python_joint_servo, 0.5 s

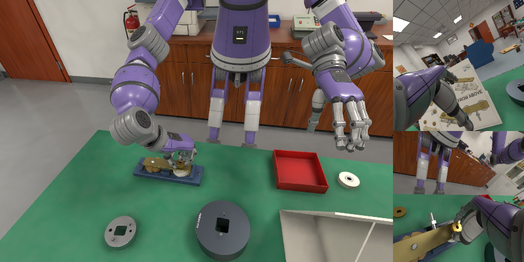R joints 84 15 -64 35 93 -94 -117, 522 -120 61, 0 0 -100, -67 74 0, 18, tips 15 29 124, 24 64 125, 6 60 125, -10 43 56. L joints 42 42 -27 127 3 -78 57, 531 217 227, 43 2 -90, -88 -22 -42, 96, tips 15 12 123, 21 -106 124, 4 -106 125, -13 -107 122. Torso joints 467. Base. Camera 912 40 534, -74 -20 -65, -22 97 -5
right.servo_j([1.457, 0.259, -1.122, 0.616, 1.628, -1.648, -2.045])
right.gripper.move(0.018)
right.move_thumb(0.015, 0.029, 0.124)
right.move_index(0.024, 0.064, 0.125)
right.move_middle(0.006, 0.060, 0.125)
right.move_ring(-0.010, 0.043, 0.056)
left.servo_j([0.732, 0.734, -0.479, 2.225, 0.046, -1.364, 0.990])
left.gripper.move(0.096)
left.move_thumb(0.015, 0.012, 0.123)
left.move_index(0.021, -0.106, 0.124)
left.move_middle(0.004, -0.106, 0.125)
left.move_ring(-0.013, -0.107, 0.122)
torso.move(0.467)
base.move(0.000, 0.000, 0.000)

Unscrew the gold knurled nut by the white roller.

right.servo_j([1.427, 0.311, -1.095, 0.707, 1.636, -1.607, -1.938])
right.gripper.move(0.021)
right.move_thumb(0.015, 0.028, 0.124)
right.move_index(0.024, 0.066, 0.125)
right.move_middle(0.006, 0.061, 0.125)
